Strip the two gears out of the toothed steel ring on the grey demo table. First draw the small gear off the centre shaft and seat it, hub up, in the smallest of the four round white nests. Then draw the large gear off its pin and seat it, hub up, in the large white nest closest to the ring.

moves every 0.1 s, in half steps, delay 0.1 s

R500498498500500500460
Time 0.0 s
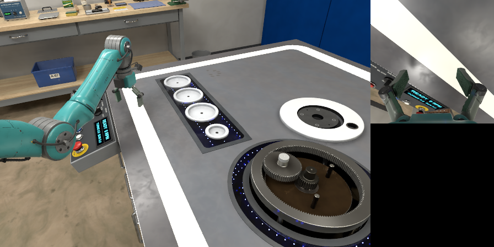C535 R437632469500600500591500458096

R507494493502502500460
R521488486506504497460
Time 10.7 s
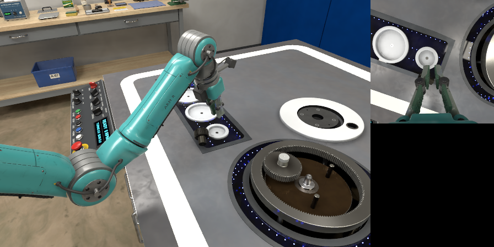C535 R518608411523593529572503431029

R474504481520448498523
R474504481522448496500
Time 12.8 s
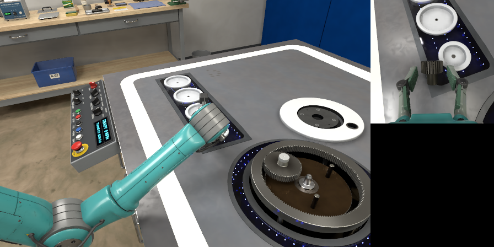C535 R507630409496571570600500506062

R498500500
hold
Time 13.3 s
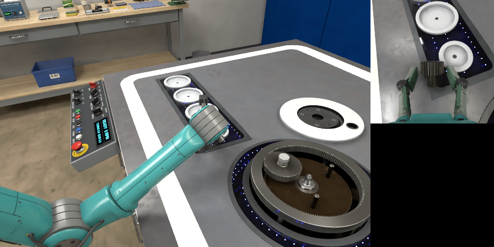C535 R507631409496571570600500506062

hold
hold
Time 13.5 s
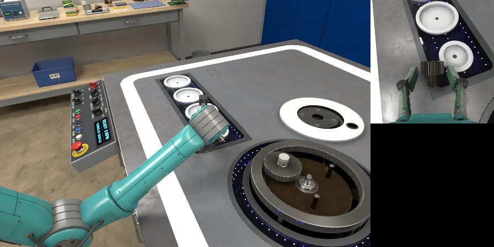C535 R507631409496571570600500506058

R500498500500500500460
R498498500500500500460
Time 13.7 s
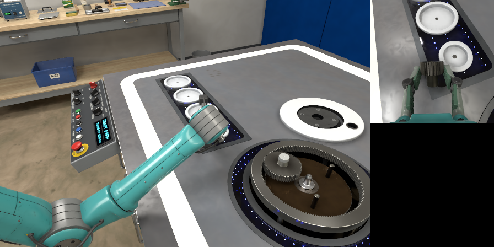C535 R507631409496571570600500506047

R498498498500500500490
R498498498500500500490
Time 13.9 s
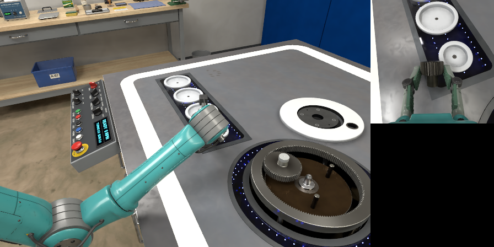C535 R507631409496571570600500506047

R500498498500500500490
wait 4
R498498498
hold
hold
R498482500
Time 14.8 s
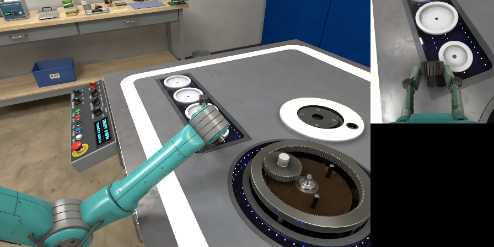C535 R507631409496571570600500506047

R498468500500500498500
R500462498492498487500
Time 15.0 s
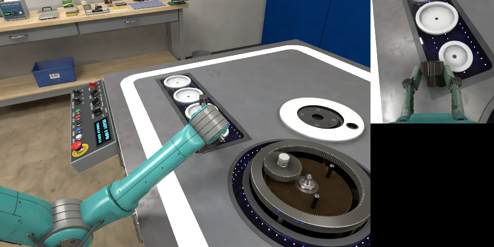C535 R507630409496571570600501505047

R502466496483494478500
R502468498476490466500
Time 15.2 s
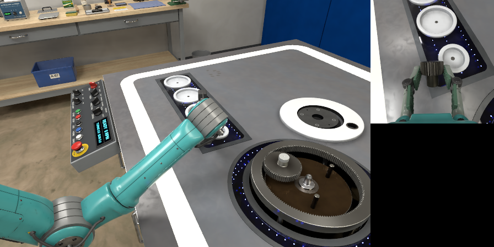C535 R507626409500574567600494507047

R502472502471486459500
R504476504467486457500
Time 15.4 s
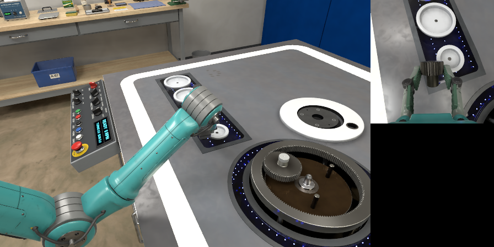C535 R508623409505579561598485511047

R507478505465484458500
R509480509465482460500
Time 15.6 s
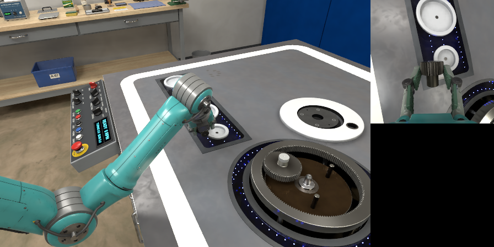C535 R508621409515584552594472519047

R509482511465482460500
R511486513464482462500
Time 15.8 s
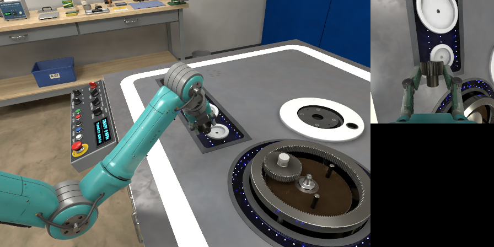C535 R510619411527588539585459532047

R511488513464480462500
R511490513462480462500
